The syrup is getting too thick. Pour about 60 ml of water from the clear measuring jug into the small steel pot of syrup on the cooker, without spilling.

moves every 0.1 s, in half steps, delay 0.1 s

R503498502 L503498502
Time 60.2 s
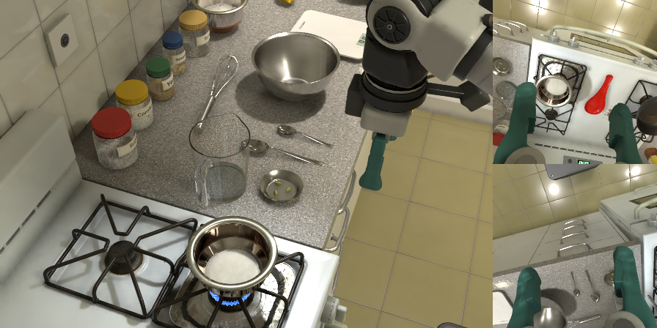C546 R593660454500600500465500406072e661569462 L536627377500600500465500406072e600601337

R504504501 L504502501
R503514500e500516500 L504514501e500516500
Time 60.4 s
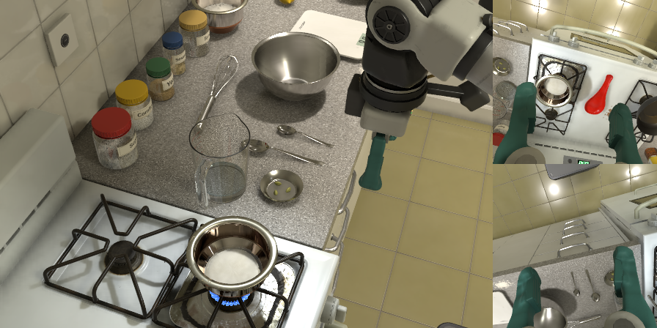C546 R593660454500600500465500406072e661569462 L536628377500600500465500406072e600601338

R503530500e500534500 L504530501e500534500
R502544501e500546500 L503544502e500546500
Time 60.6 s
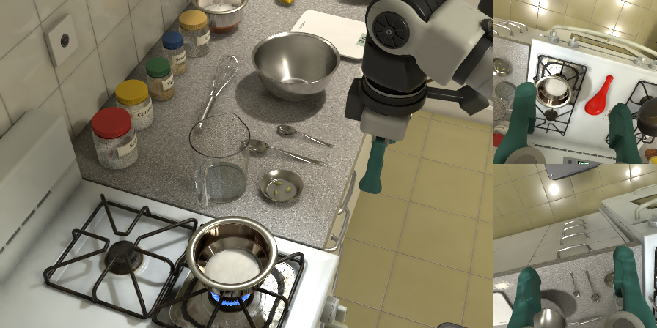C546 R593662454500600500465500406072e661569462 L536630377500600500465500406072e600602337

R502554504e493546500 L502554501e500550497
R503552502e496546499 L503550502e500548497
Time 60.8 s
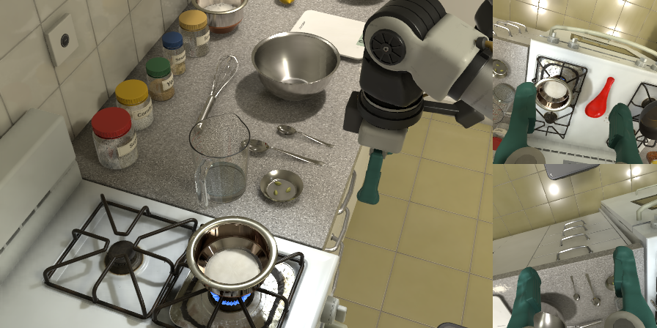C546 R593667454500600500465500406072e661574462 L536635377500600500465500406072e600606337

R503546502e498544499 L503544502e500546500
R504540501e500544500 L504538501e500544500
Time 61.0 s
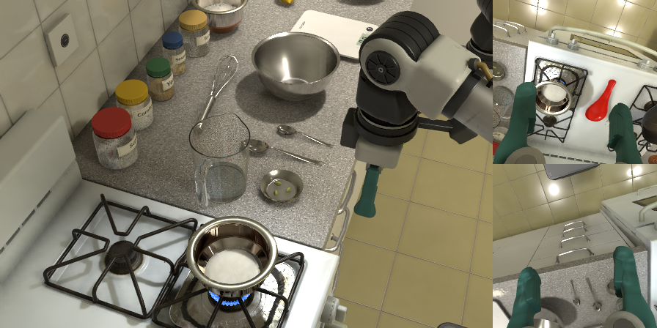C546 R593673454500600500465500406072e660579462 L536640377500600500465500406072e600612337

R504540501e500542500 L504540501e500542500
R504542501e500542500 L504540501e500542500
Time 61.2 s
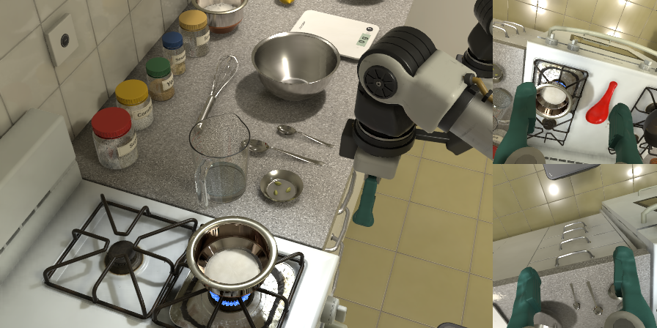C546 R593677454500600500465500406072e660583462 L536645377500600500465500406072e600616337

R503542500e500544500 L503540502e499542502
R502536501e503544500 L502536501e498542503
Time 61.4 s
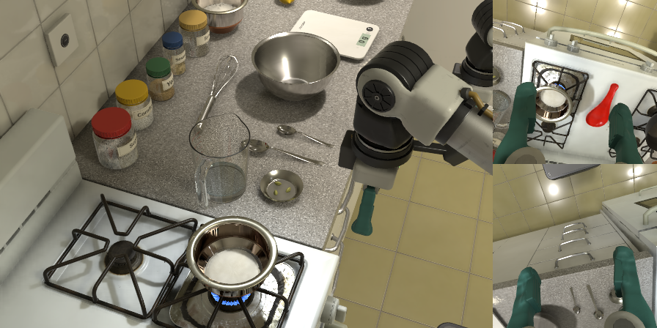C546 R593681454500600500465500406072e660588462 L536649377500600500465500406072e600620337

R502524501e507538500 L502524501e498536506
hold
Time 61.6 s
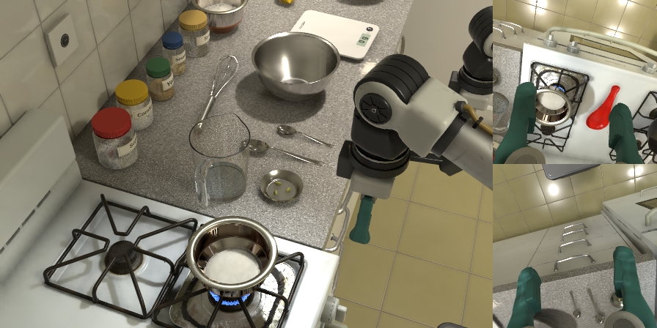C546 R593685454500600500465500406072e660592462 L536653377500600500465500406072e600625337

R503500502
hold
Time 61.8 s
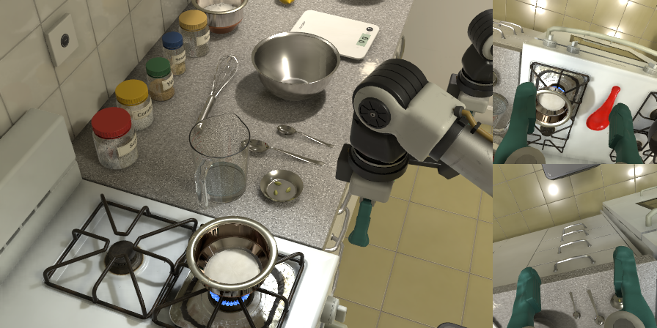C546 R593686454500600500465500406072e661595462 L536654377500600500465500406072e600627338

hold
hold
L500500507500490503472
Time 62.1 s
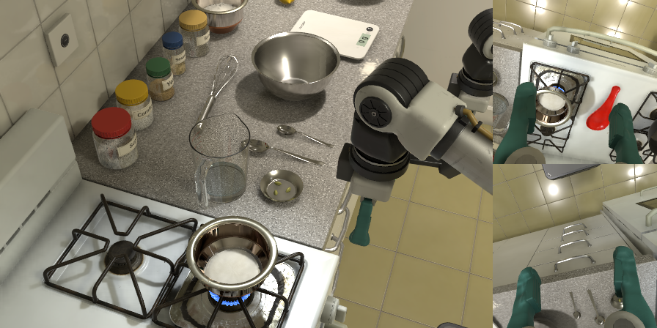C546 R593686454500600500465500406072e661595462 L536654377500600500465500406072e600627337

L496502515499478504500
L488506526500460507500
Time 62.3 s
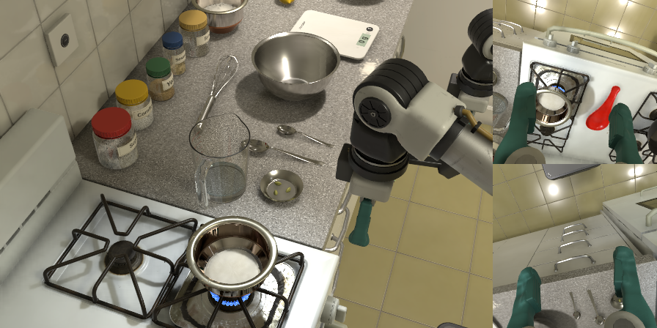C546 R593686454500600500465500406072e661595462 L536654377500600500467500405072e600627338

L479510537500444510500
L472514549505424514500
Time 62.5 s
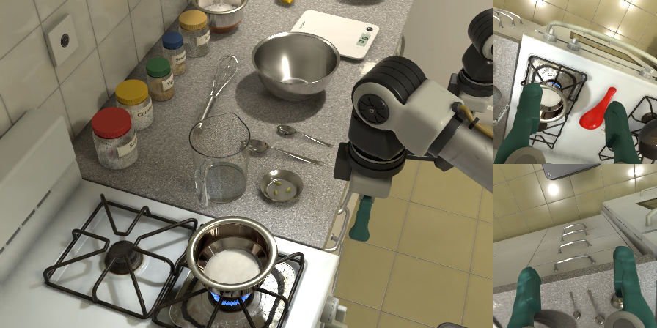C546 R593686454500600500465500406072e661595462 L534655379498600500480499402051e599626339

L468518559507408518500
L463522565510400520500
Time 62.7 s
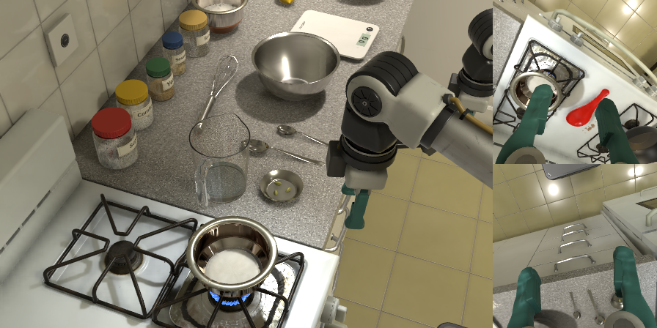C546 R593686454500600500465500406072e661595462 L531656384494600499505500400044e598625341

L461526568513398520500
L459528570517398521500
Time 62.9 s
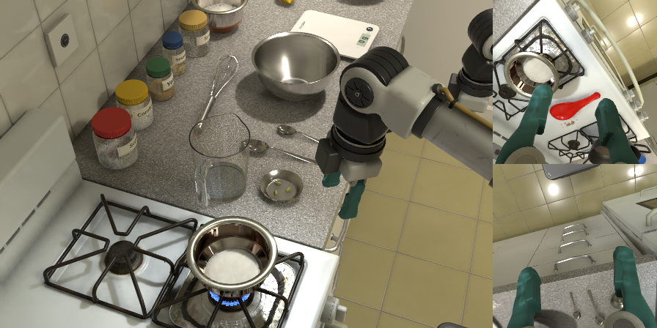C546 R593686454500600500465500406072e661595462 L527659390488599499539504408044e596623345

L458530571520396520500
L458532571523398523500
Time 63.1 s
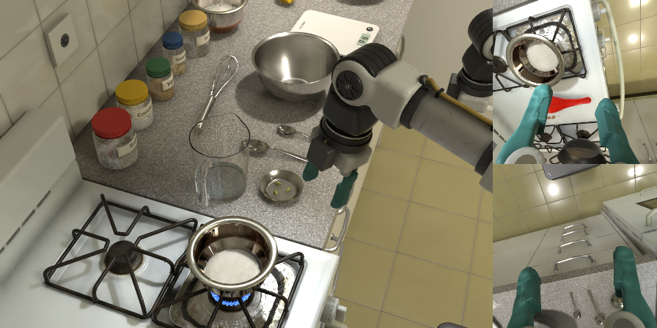C546 R593686454500600500465500406072e661595462 L523662397482598498568511428044e594622350

L458534571526400522500
L458534571529402522500
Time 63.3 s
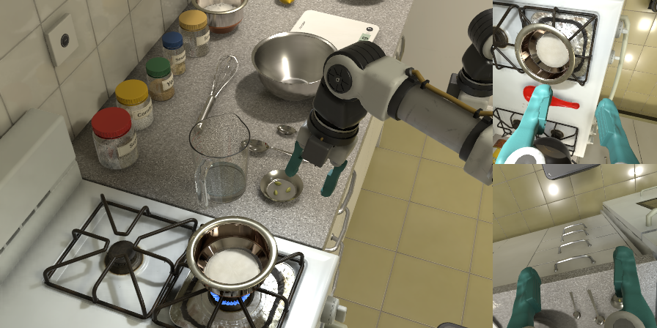C546 R593686454500600500465500406072e661595462 L518665404476597497588521458044e591622355

L457536573533402523500
L457538573535402524500
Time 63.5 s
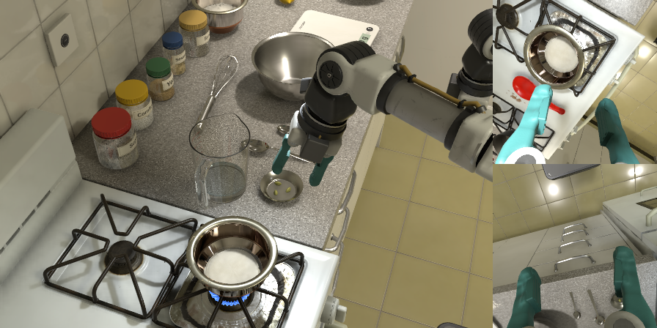C546 R593686454500600500465500406072e661595462 L514669411470595497595530493044e588622360

L458538571537402523500
L458536571542404524500
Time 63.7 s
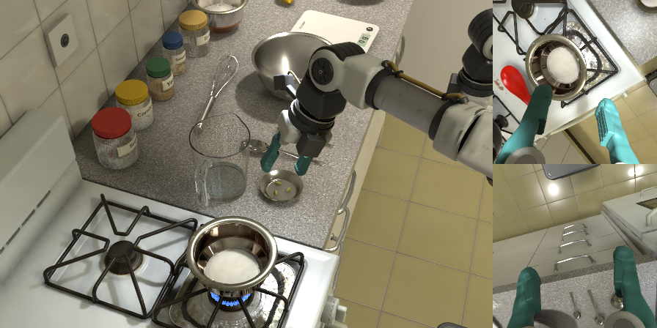C546 R593686454500600500465500406072e661595462 L509673418464593496589536529044e586623366

L458538571546406525500
L459538570549408525500
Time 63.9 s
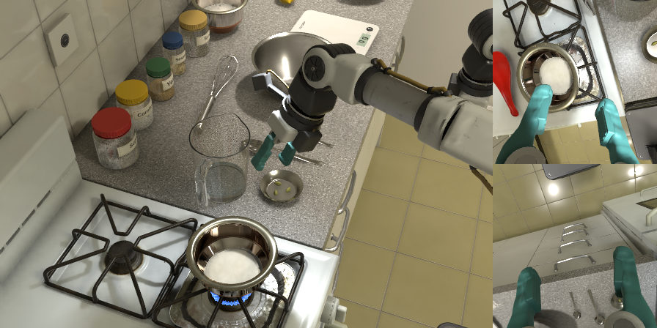C546 R593686454500600500465500406072e661595462 L504677425458591496570536562044e583626373

L461536568550410523500
L462534567552412524500
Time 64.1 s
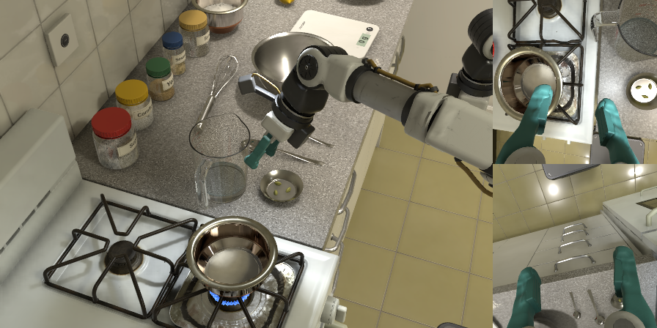C546 R593686454500600500465500406072e661595462 L500681433452588496543528586044e581629379

L464534563552416524500
L469530554547428521500
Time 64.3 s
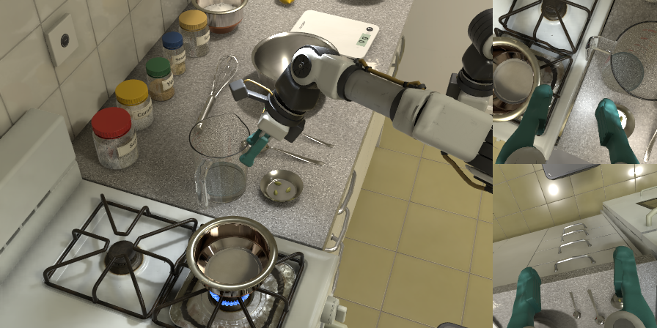C546 R593686454500600500465500406072e661595462 L496685439447584495512513598044e579633387

L474522543539444517500
L483514529530460513500
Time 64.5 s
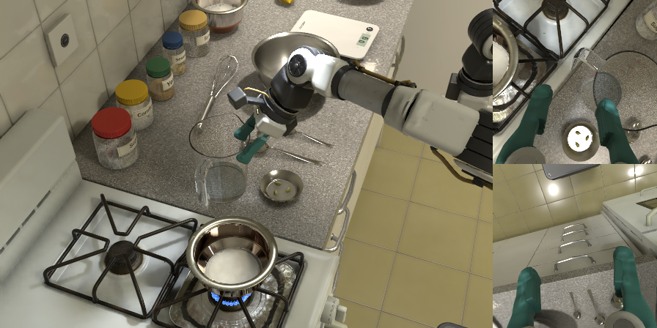C546 R593686454500600500465500406072e661595462 L492689445442581494485496599044e578637393

L491508518520474510500
L497502508511488506500
